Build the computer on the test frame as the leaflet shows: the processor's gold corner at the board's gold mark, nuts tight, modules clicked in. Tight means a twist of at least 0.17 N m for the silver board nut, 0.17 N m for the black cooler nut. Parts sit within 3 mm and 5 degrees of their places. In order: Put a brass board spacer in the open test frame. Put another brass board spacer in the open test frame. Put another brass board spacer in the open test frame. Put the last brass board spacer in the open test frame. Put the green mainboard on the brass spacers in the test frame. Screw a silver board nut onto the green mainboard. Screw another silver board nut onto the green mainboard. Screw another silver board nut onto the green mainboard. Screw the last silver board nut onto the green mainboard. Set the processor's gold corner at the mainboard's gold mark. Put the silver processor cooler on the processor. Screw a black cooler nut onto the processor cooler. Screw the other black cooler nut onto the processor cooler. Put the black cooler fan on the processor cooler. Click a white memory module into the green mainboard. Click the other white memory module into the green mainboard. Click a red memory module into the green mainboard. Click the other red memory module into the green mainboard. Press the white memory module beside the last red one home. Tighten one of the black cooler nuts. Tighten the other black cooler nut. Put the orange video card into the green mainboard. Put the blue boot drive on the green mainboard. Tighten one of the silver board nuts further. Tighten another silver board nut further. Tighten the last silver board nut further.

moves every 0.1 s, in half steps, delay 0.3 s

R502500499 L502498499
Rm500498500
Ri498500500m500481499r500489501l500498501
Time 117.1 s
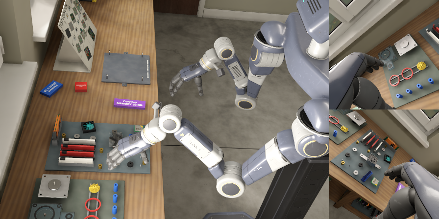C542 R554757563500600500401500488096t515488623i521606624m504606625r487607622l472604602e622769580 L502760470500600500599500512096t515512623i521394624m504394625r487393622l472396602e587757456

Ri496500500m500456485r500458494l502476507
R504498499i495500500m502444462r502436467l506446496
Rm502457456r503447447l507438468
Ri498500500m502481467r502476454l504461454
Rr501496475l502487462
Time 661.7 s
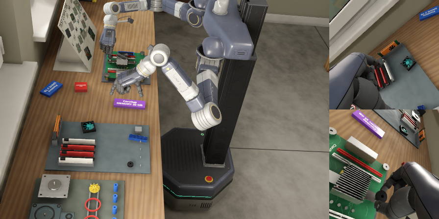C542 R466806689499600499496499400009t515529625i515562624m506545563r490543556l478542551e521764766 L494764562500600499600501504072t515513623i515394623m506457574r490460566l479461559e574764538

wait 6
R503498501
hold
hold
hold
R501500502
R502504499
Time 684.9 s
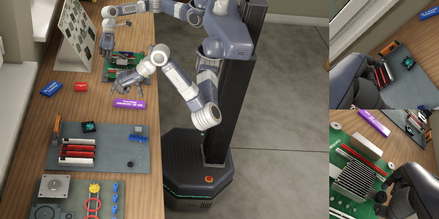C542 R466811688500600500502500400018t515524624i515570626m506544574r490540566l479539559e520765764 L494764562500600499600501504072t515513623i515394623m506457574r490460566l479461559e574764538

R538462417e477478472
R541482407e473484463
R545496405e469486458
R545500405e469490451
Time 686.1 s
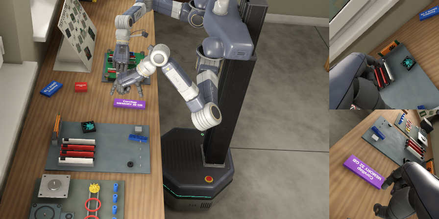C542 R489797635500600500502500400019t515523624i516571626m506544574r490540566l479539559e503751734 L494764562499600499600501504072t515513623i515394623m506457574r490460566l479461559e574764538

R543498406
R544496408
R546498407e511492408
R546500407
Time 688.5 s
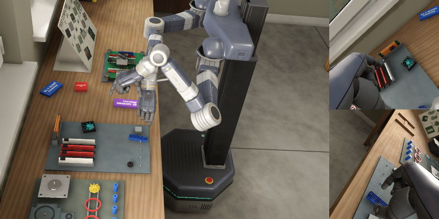C542 R519800562500600500500500400019t515523624i516571626m506544574r490540566l479539559e520750665 L493764559499600499600501502072t515513623i515394623m506457574r490460566l479461559e573764533

B493551474
B493554473
B493555472
B493554473
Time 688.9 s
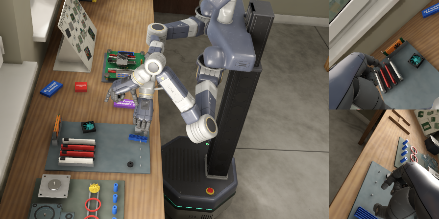C542 R516800546500600500493500400019t515523624i516571626m506544574r490540566l479539559e523750650 L489764546499600500600501495072t515513623i515394623m506457574r490460566l479461559e566764515

B493550475
B494545477
B495538480
B496529485
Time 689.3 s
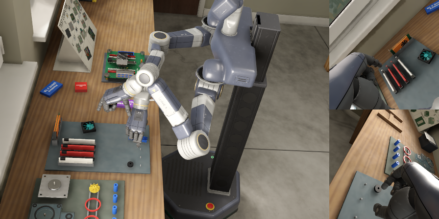C542 R509800530500600500484500401019t515523624i516571626m506544574r490540566l479539559e526750633 L483765531499600500599500487072t515513623i515394623m506457574r490460566l479461559e557763494

B497520490
B498510495
hold
hold
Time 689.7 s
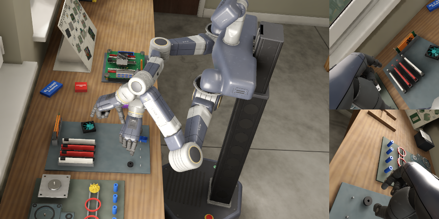C542 R505800520500600500479500402019t515523624i516571626m506544574r490540566l479539559e526749623 L479765523499600500598500482072t515513623i515394623m506457574r490460566l479461559e551763483

hold
hold
hold
hold
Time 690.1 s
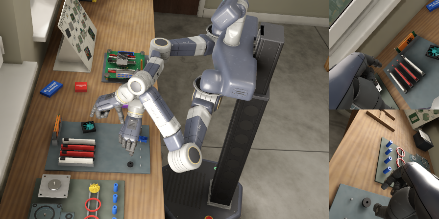C542 R505800521500600500479500402019t515523624i516571626m506544574r490540566l479539559e526749623 L479764524499600499598501481072t515513623i515394623m506457574r490460566l479461559e551763482

hold
hold
hold
hold
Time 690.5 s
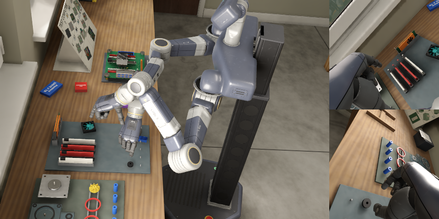C542 R505800520500600500479500402019t515523624i516571626m506544574r490540566l479539559e526750622 L479764523499600500598501481072t515513623i515394623m506457574r490460566l479461559e551763482

hold
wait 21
R498524501
R496550501
R497558499
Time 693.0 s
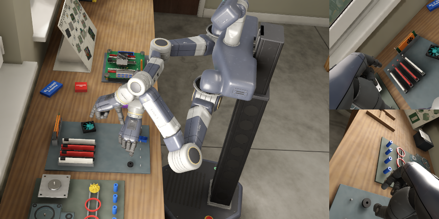C542 R505800520500600500479500402019t515523624i516571626m506544574r490540566l479539559e526750622 L479764523499600500598501481072t515513623i515394623m506457574r490460566l479461559e551763482

R498550501500502500500
R501530502
hold
hold
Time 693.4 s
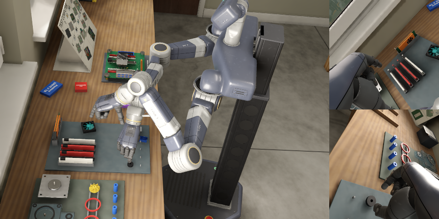C542 R504812520501600500479500402019t515523624i516571626m506544574r490540566l479539559e527756621 L479764523499600500598501481072t515513623i515394623m506457574r490460566l479461559e551763482

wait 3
R502498503
hold
hold
R501498502
hold
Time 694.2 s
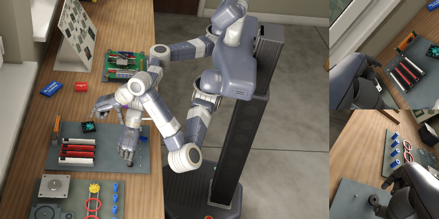C542 R504813520501600500478500402019t515523624i516571626m506544574r490540566l479539559e527757621 L479764523499600500598501481072t515513623i515394623m506457574r490460566l479461559e551763482

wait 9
R502508503
R502520503
R501528502
R503528501e505510497
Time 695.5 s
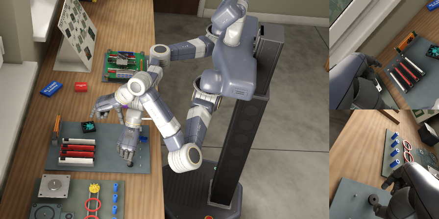C542 R504813520501600500478500402019t515523624i516571626m506544574r490540566l479539559e527757621 L479764523499600500598501481072t515513623i515394623m506457574r490460566l479461559e551763482

R503524501
R503518501
R504510502
hold
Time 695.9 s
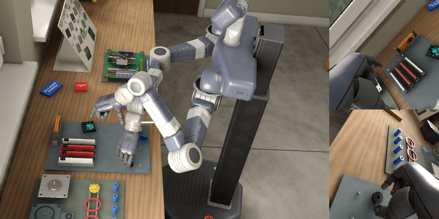C542 R503819520501600500478500402019t515523624i516571626m506544574r490540566l479539559e528760621 L479764523499600500598501481072t515513623i515394623m506457574r490460566l479461559e551763482

hold
Ri499500500
hold
hold
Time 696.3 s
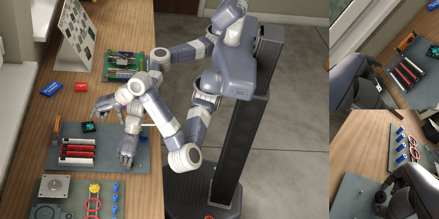C542 R504821520501600500478500402019t515523624i515571626m506544574r490540566l479539559e528761621 L479764523499600500598501481072t515513623i515394623m506457574r490460566l479461559e551763482

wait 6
Ri500500499
Rt500504501i500494500
Rt500504500i500495500
R504500502t500505500
Rt500505500i500493500
hold
Rt500504500i501492499
Rt500505500i501490499
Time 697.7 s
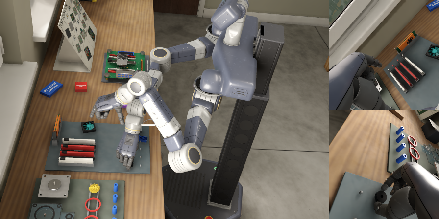C542 R504821520500600500478500402014t515527624i515568626m506544574r490540566l479539559e528761621 L479764523499600500598501481072t515513623i515394623m506457574r490460566l479461559e551763482

Rt500501500i501494499
Rt500506498i501491498m500500499r500500499l500500499
Rt501510497i502487496m500500497r500500497l501500497
Rt501513496i502486496
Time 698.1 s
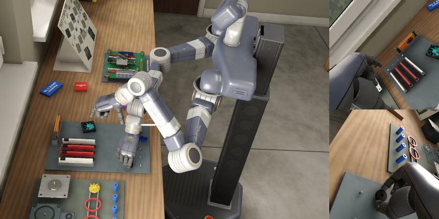C542 R504821520500600500478500402009t515530625i515565627m506544574r490540566l479539559e528761621 L479764523499600500598501481072t515513623i515394623m506457574r490460566l479461559e551763482

Rm500500497r500500497
Ri502486496m500500497r500500497l501500498
Rm500500497l500500498
Rm500500497r500500497l500500498
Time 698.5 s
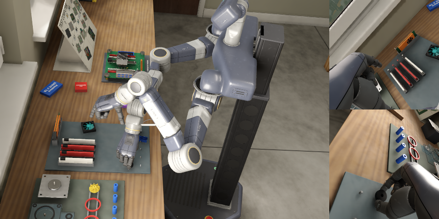C542 R504821520500600500478500402008t515531624i515564626m506544572r490540563l479539557e528761621 L479764523499600500598501481072t515513623i515394623m506457574r490460566l479461559e551763482

Rm500500497r500500497l500500498
hold
Rm500500497r500501497l500501498
hold
